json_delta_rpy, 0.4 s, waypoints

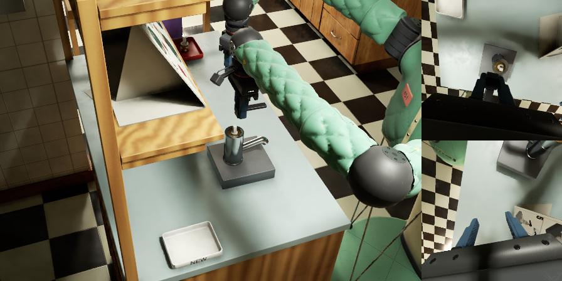R 659 -234 227, 0 0 -100, 73 69 0, 59. L 689 26 257, 3 1 -100, 17 -99 -1, 25. Base. Camera 933 1124 1185, -11 -72 -68, -99 14 1

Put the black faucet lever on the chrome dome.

{"right": {"rotation": {"roll": -0.1, "pitch": 0.0, "yaw": 0.0}}, "left": {"position": {"x": 8.0, "y": -29.4, "z": 4.0}, "rotation": {"roll": -0.5, "pitch": 0.3, "yaw": 0.0}, "grip": 0.11}, "base": {"forward": 0.1, "left": -0.3, "turn_left": 0.0}}
